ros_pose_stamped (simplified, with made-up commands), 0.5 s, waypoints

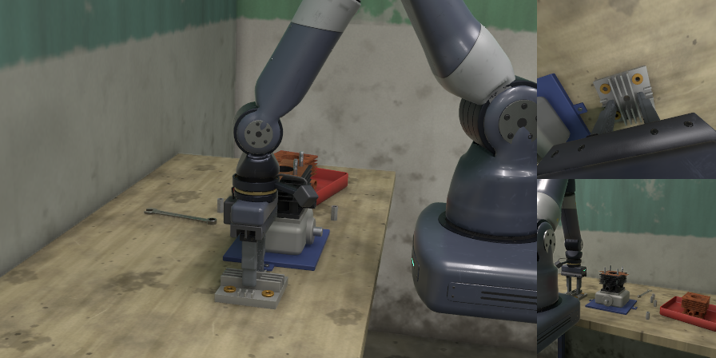R 415 94 795, 0 0 -100, 2 100 0, 40. Base. Camera 203 1101 1238, 18 -94 -27, -98 -20 3
pose: {position: {x: 0.4145, y: 0.0937, z: 0.7954}, orientation: {x: 0.010, y: 1.000, z: 0.001, w: 0.002}}
gripper: {position: 0.0404}
base: {forward: 0.0000, left: 0.0000, turn_left: 0.000}

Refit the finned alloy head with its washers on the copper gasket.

pose: {position: {x: 0.4144, y: 0.0937, z: 0.7874}, orientation: {x: 0.010, y: 1.000, z: 0.002, w: 0.003}}
gripper: {position: 0.0004}
base: {forward: -0.0001, left: 0.0000, turn_left: 0.000}
